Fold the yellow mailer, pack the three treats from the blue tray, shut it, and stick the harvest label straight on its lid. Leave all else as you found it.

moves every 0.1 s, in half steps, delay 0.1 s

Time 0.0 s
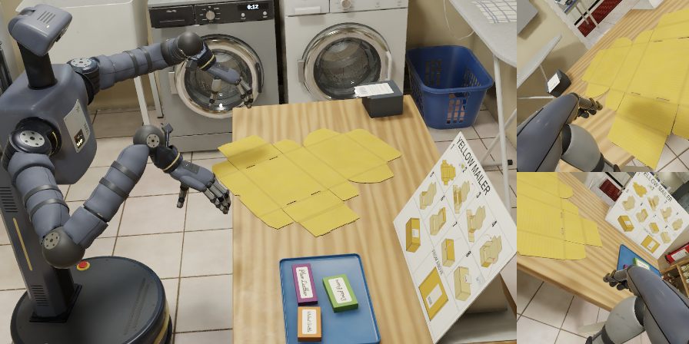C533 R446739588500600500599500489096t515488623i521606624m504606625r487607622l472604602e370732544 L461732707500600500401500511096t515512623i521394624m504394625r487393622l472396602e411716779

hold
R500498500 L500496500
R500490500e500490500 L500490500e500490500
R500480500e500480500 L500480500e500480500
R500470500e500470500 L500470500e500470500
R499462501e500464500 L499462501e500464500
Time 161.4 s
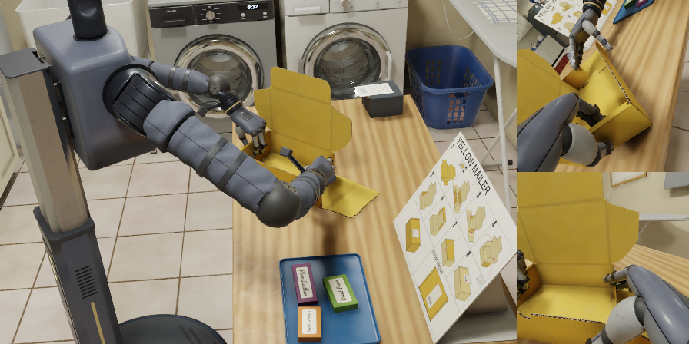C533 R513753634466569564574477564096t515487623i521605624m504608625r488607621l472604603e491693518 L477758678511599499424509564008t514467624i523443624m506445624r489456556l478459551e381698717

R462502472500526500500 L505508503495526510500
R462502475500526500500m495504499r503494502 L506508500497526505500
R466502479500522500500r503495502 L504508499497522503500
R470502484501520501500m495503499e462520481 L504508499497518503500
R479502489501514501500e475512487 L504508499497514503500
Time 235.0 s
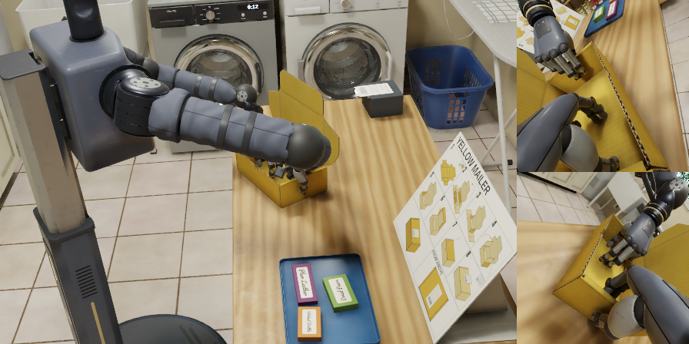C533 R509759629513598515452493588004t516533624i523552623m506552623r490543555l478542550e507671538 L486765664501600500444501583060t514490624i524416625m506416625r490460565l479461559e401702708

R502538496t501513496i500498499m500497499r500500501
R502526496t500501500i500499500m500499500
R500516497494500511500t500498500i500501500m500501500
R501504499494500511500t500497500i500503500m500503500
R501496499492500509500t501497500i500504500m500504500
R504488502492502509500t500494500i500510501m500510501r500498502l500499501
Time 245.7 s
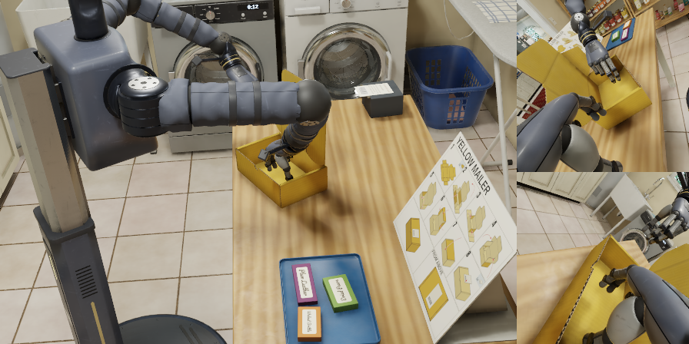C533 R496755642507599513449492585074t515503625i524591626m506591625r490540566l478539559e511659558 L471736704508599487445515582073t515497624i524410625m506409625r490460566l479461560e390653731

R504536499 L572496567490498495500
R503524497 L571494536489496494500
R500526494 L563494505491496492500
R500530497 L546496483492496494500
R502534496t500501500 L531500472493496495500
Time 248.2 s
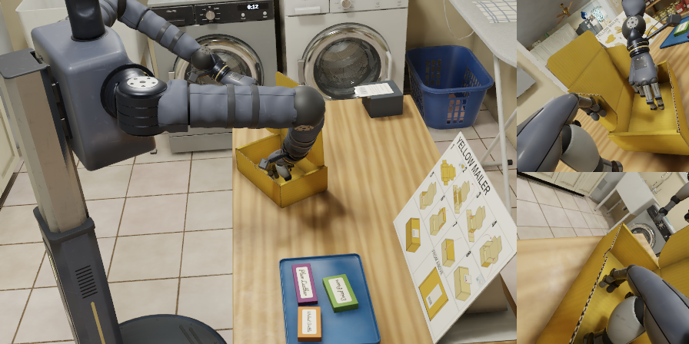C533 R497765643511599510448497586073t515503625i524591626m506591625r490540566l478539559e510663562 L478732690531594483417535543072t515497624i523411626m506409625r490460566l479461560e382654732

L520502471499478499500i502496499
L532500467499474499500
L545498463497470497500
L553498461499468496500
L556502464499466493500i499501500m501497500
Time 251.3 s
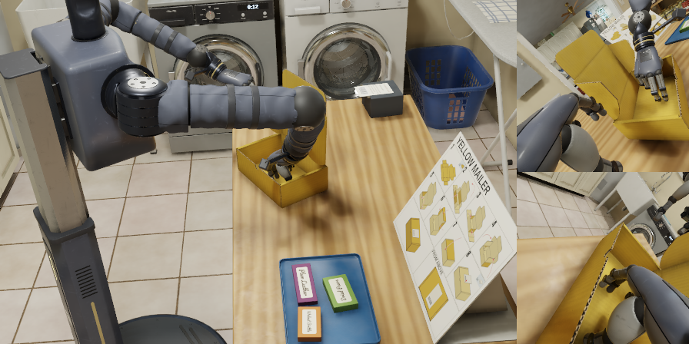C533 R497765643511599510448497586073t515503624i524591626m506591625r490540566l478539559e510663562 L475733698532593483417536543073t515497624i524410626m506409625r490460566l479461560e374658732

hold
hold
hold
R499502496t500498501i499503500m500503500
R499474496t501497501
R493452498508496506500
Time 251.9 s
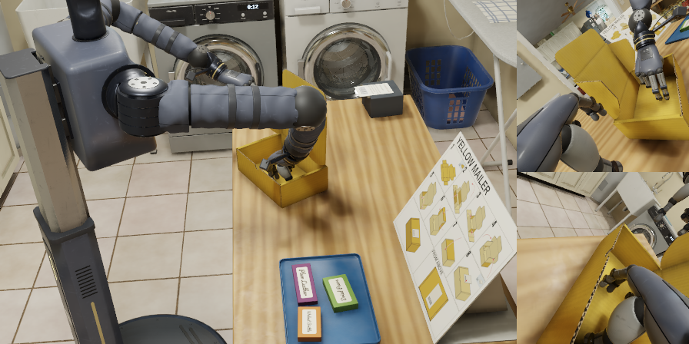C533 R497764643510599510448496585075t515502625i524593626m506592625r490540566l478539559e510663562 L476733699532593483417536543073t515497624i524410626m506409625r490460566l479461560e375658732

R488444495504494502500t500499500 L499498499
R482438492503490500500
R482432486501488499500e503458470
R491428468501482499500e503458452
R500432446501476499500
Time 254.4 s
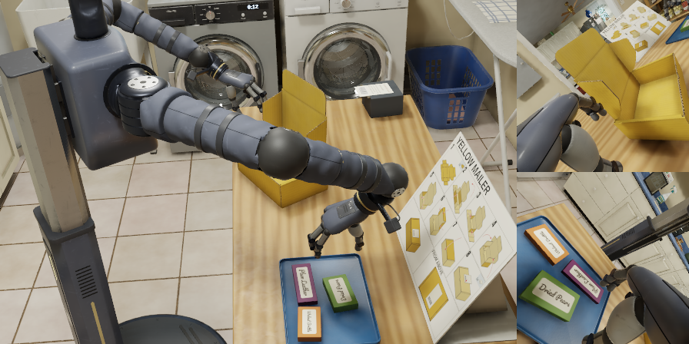C533 R525743540497598522401499489079t515500625i523594626m506594625r490540566l478539559e495654503 L476733699532593483417536543073t515497624i524410626m506409625r490460566l479461560e375658732

R513504467499490499500
R505500490
hold
hold
hold
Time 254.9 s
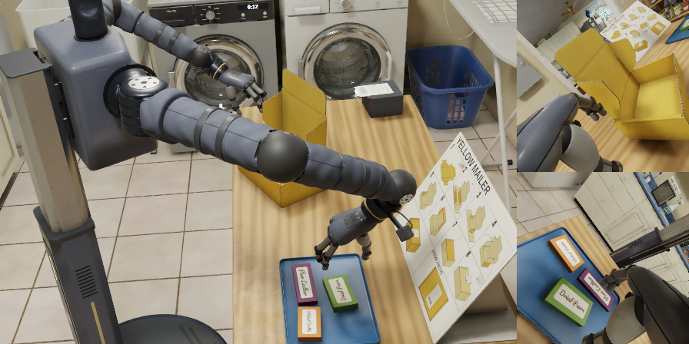C533 R527744534496598521401499483079t515500625i523594626m506594625r490540566l478539559e495655503 L476733699532593483417536543073t515497624i524410626m506409625r490460566l479461560e375658732

hold
R499500499
R497498497
hold
R501498499
hold
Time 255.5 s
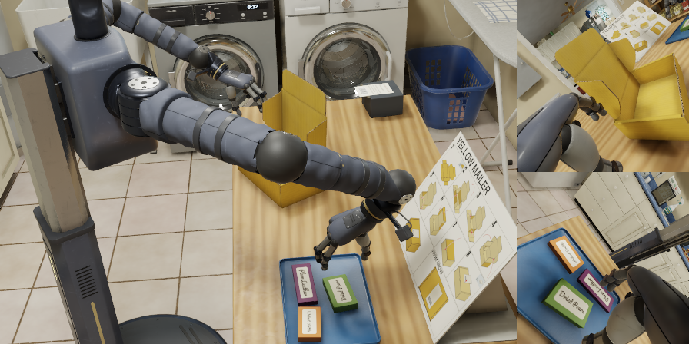C533 R527744533496598521401500483079t515500625i523594626m506594625r490540566l478539559e495655502 L476733698532593483417536543073t515497624i524410626m506409625r490460566l479461560e375658732

R500500500
R497506500t500503500i500498500m500496500
R491526492499498499500
R485550486t500503500i500498500
R484564485i500498500
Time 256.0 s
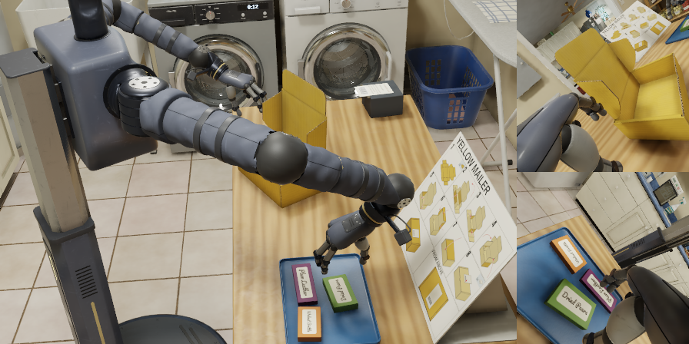C533 R526747532496598520402500482074t515503625i523592626m506590625r490540566l478539559e495655502 L476733699532593483417536543073t515497624i524410626m506409625r490460566l479461560e375658732

R489568488
R495560494i500498500
R497548500t500503500i500501500m500497500r500500499
R500532500t500501500i501499500m500499500r500499500
R500520500t500504500i500499500m500497500r500500499
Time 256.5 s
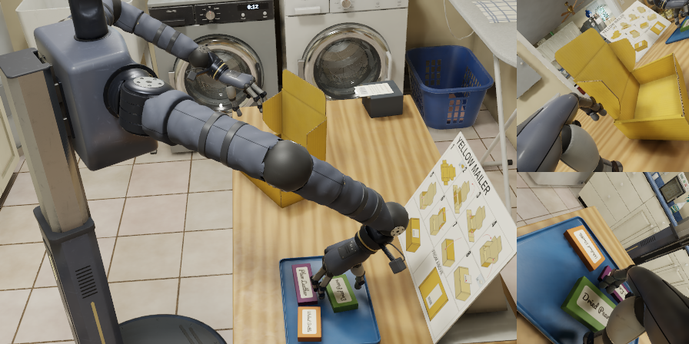C533 R524763530496598520402500482070t515505625i523591626m506588625r490540566l478539559e497662507 L476733698532593483417536543073t515497624i524410626m506409625r490460566l479461560e375658732

R500508500t500511500i500495500m500495499r500500497l500500498
Rt500501500i500501500m501500500r500501500l501500500
Rt500496500i500499500m501503500r500500501
Rm500504500l500500501
Rt500502500i500496500m500495500
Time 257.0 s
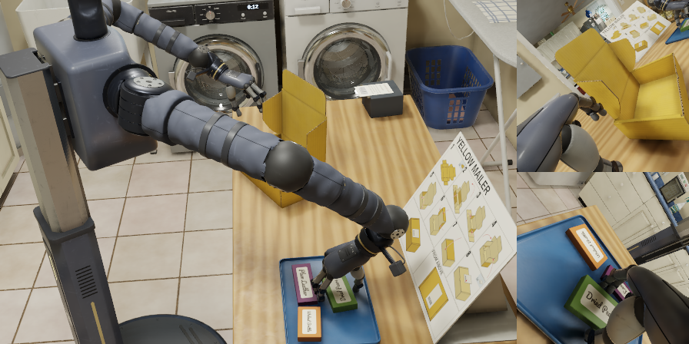C533 R524764530496598520402499482066t515508625i523590626m507587625r490540565l479539559e497664508 L476733699532593483417536543073t515497624i524410626m506409625r490460566l479461560e375658732

Rt500503500m500495500
Rm500495500
Rt500502499i500495500m500495500
Rt500502499m500495500
Rt500503500i500495500m500495500
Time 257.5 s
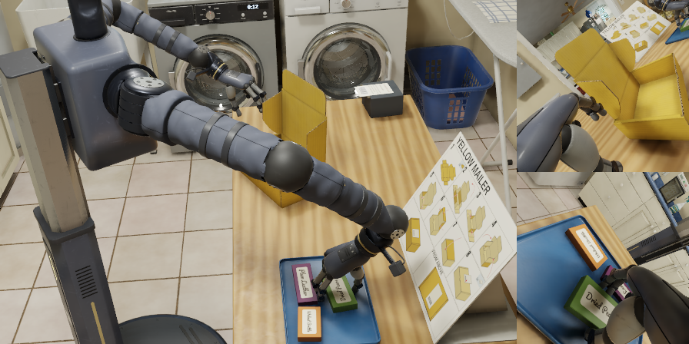C533 R524764530496598520402499482062t515509625i523590625m506582625r490540566l478539559e497664508 L476733698532593483417536543073t515497624i524410626m506409625r490460566l479461560e375658732

Rt500505500i500494500m500495500
Rt499500500m500501500
Ri500494500m500501500
Ri500494501
hold
Ri500494500
Ri500496500
Ri500496500
Ri500495500
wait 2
Ri501495500
hold
Ri500494500
Rt501505500i500497500m500497499
Rt501512499i500494500m500494498r500500498l501500498
Rt501518498i500491500m500491498r500500497
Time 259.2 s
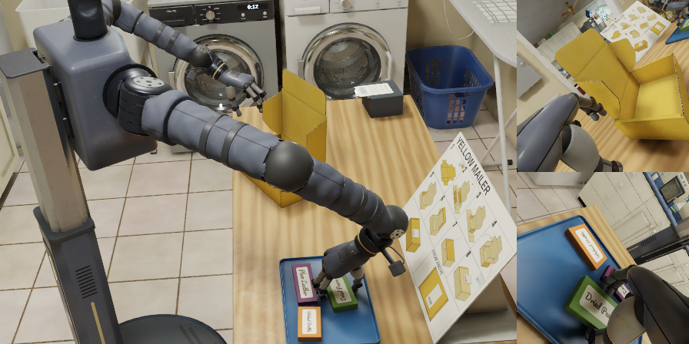C533 R524764530496598520402499482058t515510624i524585625m506580625r490540566l478539559e497664508 L476733699532593483417536543073t515497624i524410626m506409625r490460566l479461560e375658732

Ri500490500l501500497
Rt500516498i500489500m499488498r500500497
Rm499486497r500500497l500500498
Rr500500497l500500498
Rt500516498r500500497l500500498
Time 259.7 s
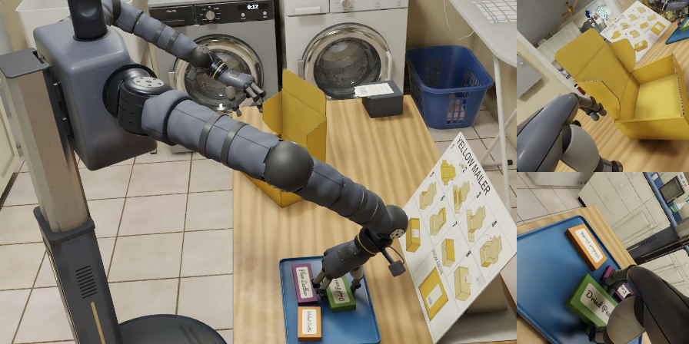C533 R524764530495598520402499482051t516515624i523582625m506580625r490540562l479539556e497664508 L476733699532593483417536543073t515497624i524410626m506409625r490460566l479461560e375658732

hold
R503504500r500501497l500501498
R503502500
R503490500
R503474500t499517497i500493499r499501499l500501499
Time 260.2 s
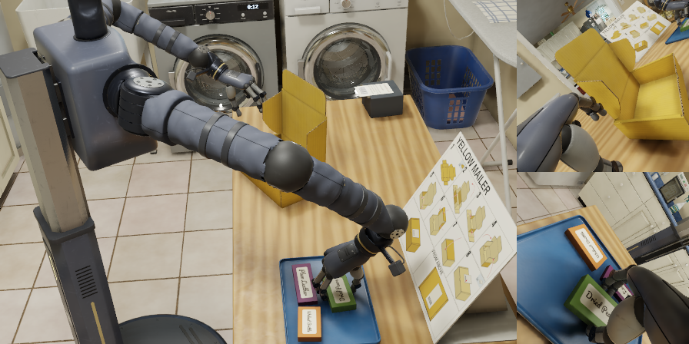C533 R524764530496598520402499482051t516514624i523580625m506579625r491541557l479540552e497664508 L476733698532593483417536543073t515497624i524410626m506409625r490460566l479461560e375658732

R500456500m500489497l500501499
R499448499
R500466500i500495500m500489498r500501499l500501499
R500490500
Re504494504
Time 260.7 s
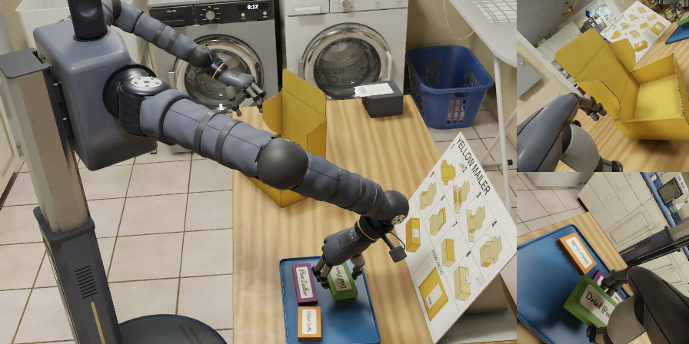C533 R524755530497598520402500482051t515514624i524580625m506579625r490542556l478542551e495659503 L476733698532593483417536543073t515497624i524410626m506409625r490460566l479461560e375658732

hold
hold
R488492532500508500500
R480486565500514500500
R475484586500520500500
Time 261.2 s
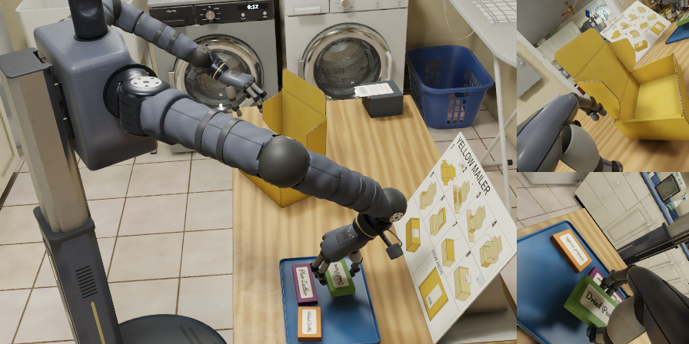C533 R523754535497598520401500486051t514514624i524580626m506579626r490542556l478542551e495658503 L476733698532593483417536543073t515497624i524410626m506409625r490460566l479461560e375658732

R471482597500522500500
R471480603500524500500
R471480603503524500500
R471480600503524500500e513490518
R471480600501524501500
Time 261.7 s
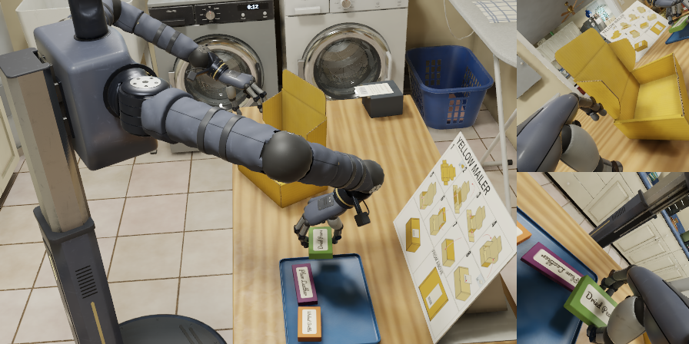C533 R515749561502598520400500507051t514514624i524580626m506579626r490542556l478542551e497657506 L476733698532593483417536543073t515497624i524410626m506409625r490460566l479461560e375658732

R470480602500524500500
R468480603500524500500
R470480602501524499500
R471482600503524500500
R473482602503524500500
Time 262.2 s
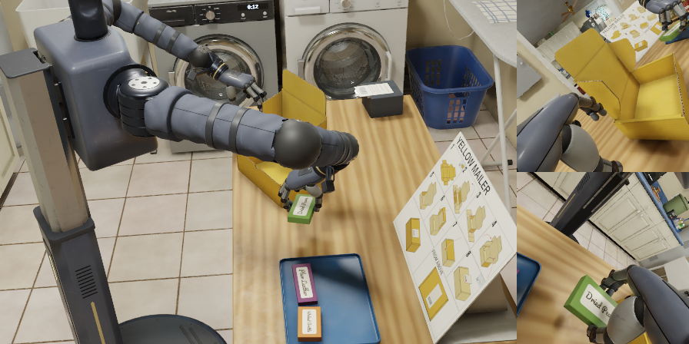C533 R507744589507598519404501530051t514514624i524580626m506579626r490542556l478542551e502656514 L476733698532593483417536543073t515497624i524410626m506409625r490460566l479461560e375658732

R471484603500524500500e524494554
R474488603500526500500e526488565
R475494605501530499500
R478496605501532499500
R478498605503532500500t501517498i499494499m500488497r500501500
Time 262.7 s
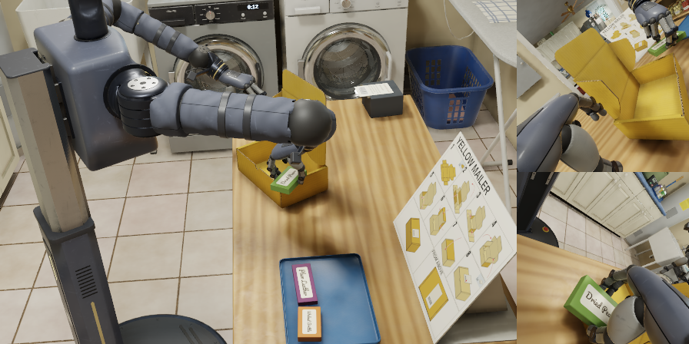C533 R500741618511598517415501553051t514514624i524580626m506579626r490542556l478542551e508654530 L476733699532593483417536543073t515497624i524410626m506409625r490460566l479461560e375658732

R481500605503532500500
R481500605501532499500
R481500608501532499500
R481500605501530499500
R483500592500528497500
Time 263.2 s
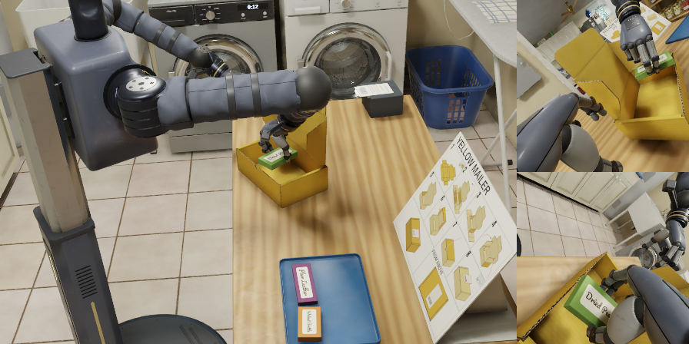C533 R494741646515598513434500576051t515514624i523580625m506579625r490543556l478542551e511649556 L476733698532593483417536543073t515497624i524410626m506409625r490460566l479461560e375658732

R487498579500524497500
R491498562501520499500
R493500546501514499500
R497500524501508499500
R501498507
